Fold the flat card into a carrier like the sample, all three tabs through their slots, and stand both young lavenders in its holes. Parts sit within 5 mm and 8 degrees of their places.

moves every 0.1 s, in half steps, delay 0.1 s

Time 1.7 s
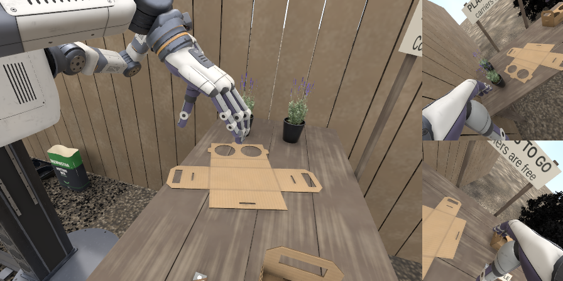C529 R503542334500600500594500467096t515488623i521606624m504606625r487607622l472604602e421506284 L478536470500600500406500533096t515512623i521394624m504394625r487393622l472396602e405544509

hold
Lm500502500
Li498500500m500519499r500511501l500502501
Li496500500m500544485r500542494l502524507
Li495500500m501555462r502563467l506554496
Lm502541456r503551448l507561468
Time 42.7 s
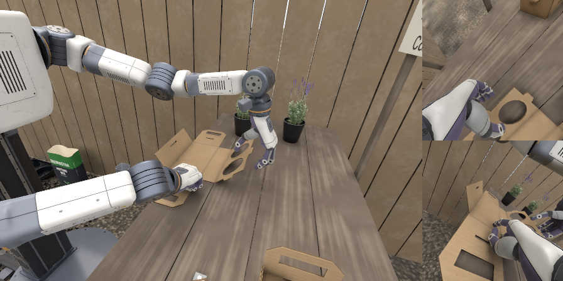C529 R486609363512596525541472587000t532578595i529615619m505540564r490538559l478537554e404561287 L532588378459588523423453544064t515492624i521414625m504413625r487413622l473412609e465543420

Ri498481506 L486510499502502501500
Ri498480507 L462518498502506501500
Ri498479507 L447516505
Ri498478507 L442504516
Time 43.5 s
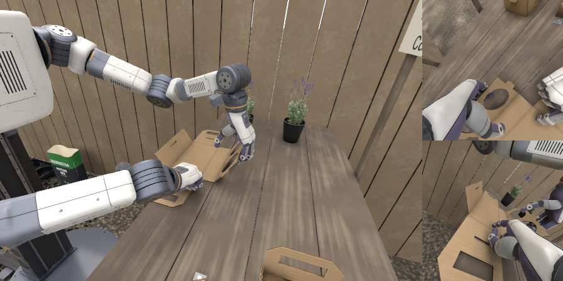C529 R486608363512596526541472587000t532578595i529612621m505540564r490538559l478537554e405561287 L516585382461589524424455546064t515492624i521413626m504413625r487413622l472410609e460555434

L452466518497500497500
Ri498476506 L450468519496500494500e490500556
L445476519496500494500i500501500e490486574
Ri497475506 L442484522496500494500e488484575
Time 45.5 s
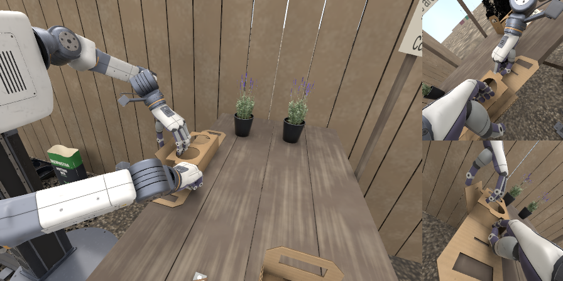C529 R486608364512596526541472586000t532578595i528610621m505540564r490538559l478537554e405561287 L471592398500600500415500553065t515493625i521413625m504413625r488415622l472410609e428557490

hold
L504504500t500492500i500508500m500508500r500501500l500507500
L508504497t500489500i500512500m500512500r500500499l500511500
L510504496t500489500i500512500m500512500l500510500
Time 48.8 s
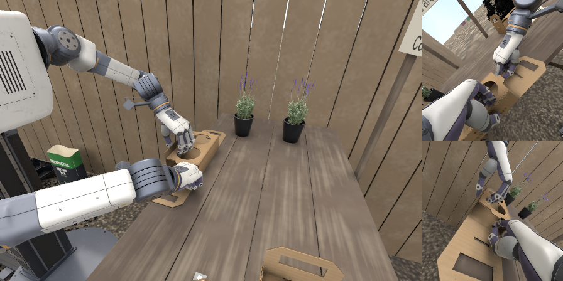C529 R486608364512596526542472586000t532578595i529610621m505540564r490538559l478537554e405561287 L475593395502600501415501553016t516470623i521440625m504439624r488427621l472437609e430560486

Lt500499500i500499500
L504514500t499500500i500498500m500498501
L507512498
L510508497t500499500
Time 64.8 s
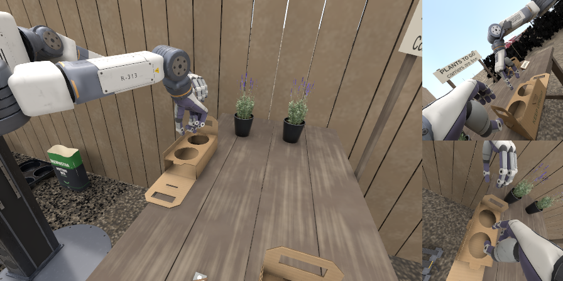C529 R485574387487597482555522580027t527537624i526609623m505549605r490538561l479537555e420525319 L487566436524584451463555575045t515483624i521423625m504423625r488422622l472420609e395554508

Rt493476495m500531502r500501503
Rm500511499
Rl500501501
R491500494504506495500t499514501i500488501m500488500
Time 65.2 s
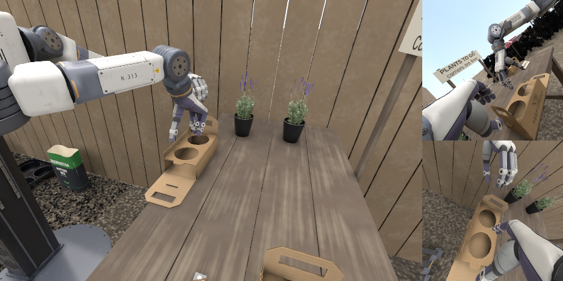C529 R485574387487597482555522580096t516489623i524606624m506605625r490540565l479538559e420525319 L487566436524584451463555575045t515483624i521423625m504423625r488422622l472420609e395554508

R475502486513516488500t500516501m500488500
R464502477519524484500t500514501i500487501m500489500
R456502474523526481500t500511500i500489500m500488500
R455502478523526481500t500513500i500488500m500488500 L501498487508500501500
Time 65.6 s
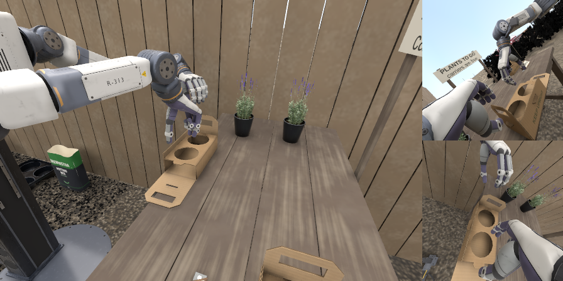C529 R481574385493599490564512576076t515503624i524594625m506594625r490540566l479539559e418527307 L487566436524584451463555575045t515483624i521423625m504423625r488422622l472420609e395554508

R456504480521526480500i500490500m500488500 L503498471522500504500
R458504481520526478500t500504500i500496500m500495500 L504496457532500506500
R457504479518526477500t500502500i500495500m500495500 L504496452534498507500
R455506478518524477500t500502500i500498500m500498500 L503496449534498507500
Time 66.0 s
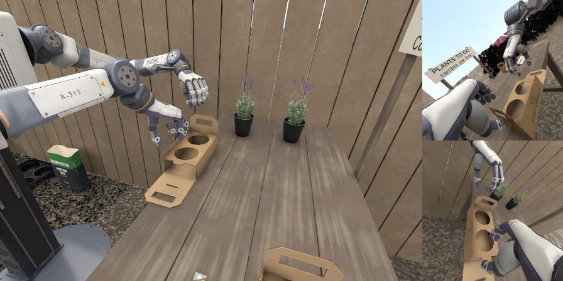C529 R472574381508600505578490562051t515515625i523581626m506581626r490540566l479539559e410532290 L487566431522590463461543581045t515483624i521423625m504423625r488422622l472420609e400550507

R457506479518524477500t501514498i500492499m500493498r500501498l500500498 L502496451536500508500
R458518470517522474500t500505499i500497499m500497499r499500500l501500500e449560456 L504496452536502506500
R459536458516518470500t500498500i500499500m501500500r500500501l500500501e430572449 L505498450535502505500
R459554445516510470500i500502501 L505498448535502505500
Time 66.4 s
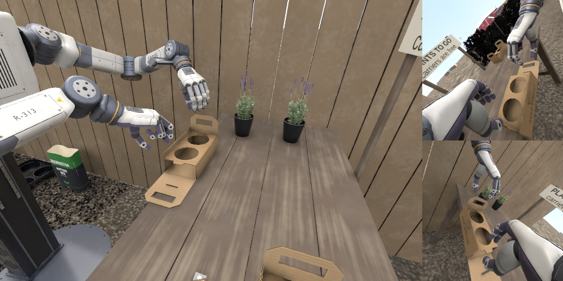C529 R464576376527595515583469546037t516523624i523575625m506575624r490540565l479539558e401543279 L488565422517598487460519589045t515483624i521423625m504423625r488422622l472420609e413548500

R463562440516504472500m500501501 L503498449535502503500
R473556448511500478500i500501500 L502504451535504503500
R483540467506500485500 L504516452535504505500
R493518484503500493500 L503536465526504504500
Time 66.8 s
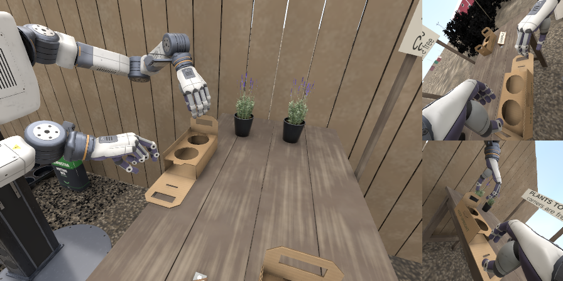C529 R456588364547585523577448537045t515517624i523577626m506577625r490540566l478539560e379560268 L489566411514598515462492592045t515483624i521423625m504423625r488422622l472420609e428546484

L502562484514502501500
R500502500 L501566498
L499546502
L500522500
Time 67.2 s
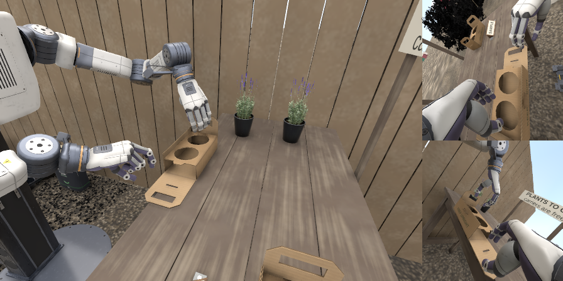C529 R456589363549584524576446537046t515517624i524578625m506577625r490540566l478539560e377560267 L489576408513596524463482591045t515483624i521423625m504423625r488422622l472420609e429549481

R501500498
hold
hold
hold
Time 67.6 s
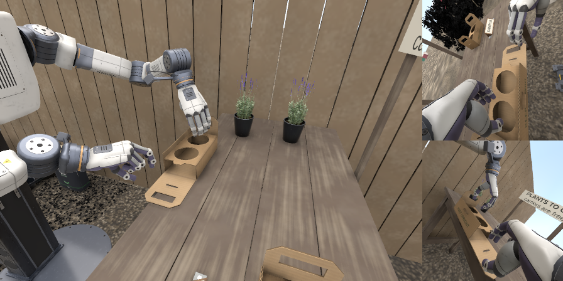C529 R456589363549584524576446537046t515517624i524578625m506577625r490540566l478539560e377560267 L489578408513596524463483591045t515483624i521423625m504423625r488422622l472420609e428550481

hold
R503528497 L500516500
R507550492e487520506 L500530500
R507542494e490516504 L500540500
R503518497e496506500 L500538500
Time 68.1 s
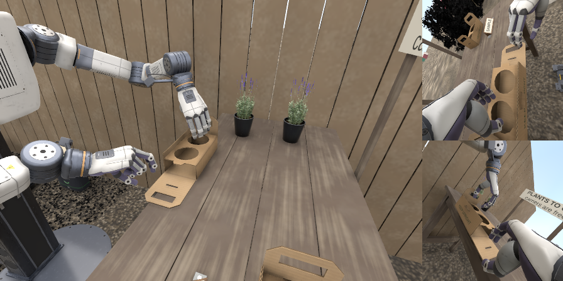C529 R457596362548584524576446537046t515517624i524578625m506577625r490540566l478539560e375563268 L489582408513596524463483591045t515483624i521423625m504423625r488422622l472420609e427552481

R503528497e492514503 L500532500
R511548494e490522509 L500522500
R533542494e504516517 L500518500
R549518496e521500517 L500522500
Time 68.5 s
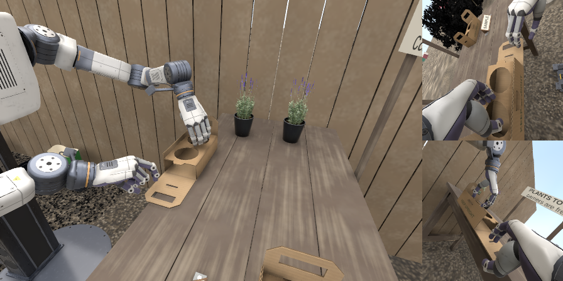C529 R459603361549584524576446537046t515517624i524578625m506577625r490540566l478539560e375566270 L489587408513596523463483591045t515483624i521424625m504423625r488422622l472420609e426554481

R541470499e532476502
R522430500e531454487 L500520504i501496501
R515406510e537446489 Li502495501
R520404525t499501500e549446502 Li502494501
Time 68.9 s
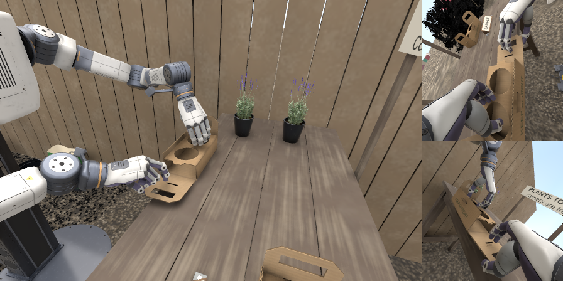C529 R465597361549584524575446537047t516515624i524578625m506577625r490540566l478539560e380562270 L489588407514597522463485591043t515483624i520427624m504423625r488422622l472420609e426554481

R526416543e557456518 Li502493501
R529432552t499502500e558466532 Li502493502
R528450554t499502500e554476538 Li502492502
R525464551e545486539 Li502491502
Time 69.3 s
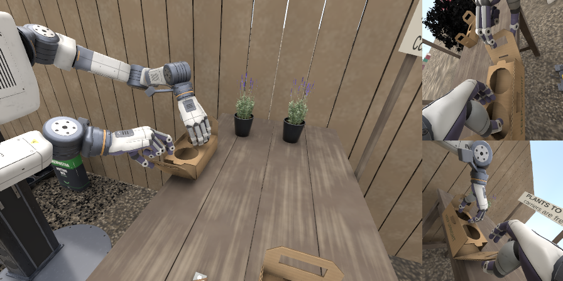C529 R469579368549584524575446537047t515515624i524578625m506577625r490540566l478539560e390553273 L489588407514597522462485591044t515483624i521426624m504423625r488422622l472420609e426554481

R520480542t500503500e534494535
R518490537e527496530 Li502490501
R515496532
R513498527
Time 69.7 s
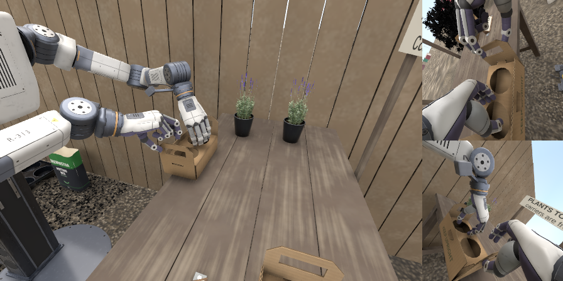C529 R473574378549584524576446537046t514516625i524578625m506577625r490540566l478539560e398550280 L489588407514597522462485591044t515483624i521425625m504423625r488422622l472420609e426554482

R512500524 Li502489501
R511500522t501502500
Li502488501
R505502504t505504500 Li502488502
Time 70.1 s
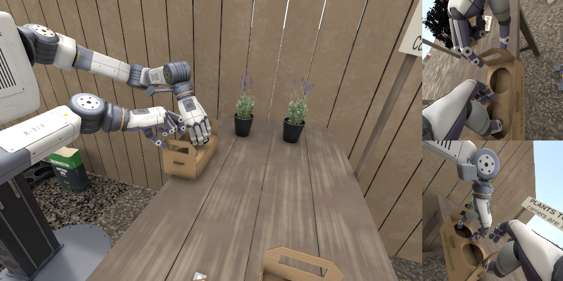C529 R475573383549584524576446537048t511514624i524578625m506577625r490540566l478539560e401551285 L489588407514596522462485591044t515483624i521425625m504423625r488422622l472420609e426554482

R491500484t506506500 L499518502i502487502
R475490464t507507500 L499514502
R458470464t505505499 L499514502i502487501
R453456477t500499500e485476466 L500512500i502487500
